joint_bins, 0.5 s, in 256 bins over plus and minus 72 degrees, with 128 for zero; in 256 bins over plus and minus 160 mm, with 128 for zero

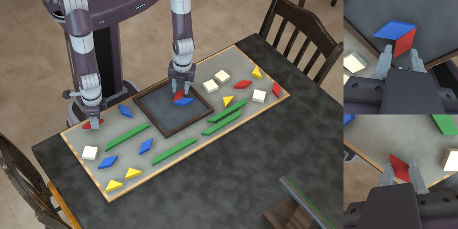R joints 16 42 25 103 1 11 -74, 397 -285 50, 0 0 -100, 84 -53 0, 30. L joints -19 44 28 86 1 22 -26, 446 54 56, 0 -1 -100, -70 -71 0, 34. Torso joints 727. Base. Camera 1433 -734 1488, -50 38 -78, 58 82 3

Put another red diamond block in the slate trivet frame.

103 126 124 125 128 137 181 66 152 127 128 128 128 130 117 112 128 128 128 128
